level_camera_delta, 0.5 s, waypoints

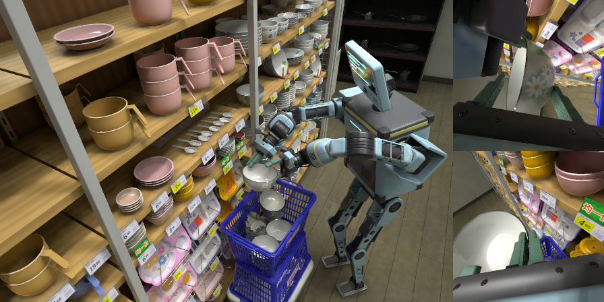R 43 893 1107, -69 54 -48, -52 8 85, 5. L 122 914 1067, -91 8 -42, 6 100 5, 83. Camera 2113, -4 59 81, 100 7 0

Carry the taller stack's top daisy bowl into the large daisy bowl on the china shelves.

R500500500500500501500 L503497501501500498499
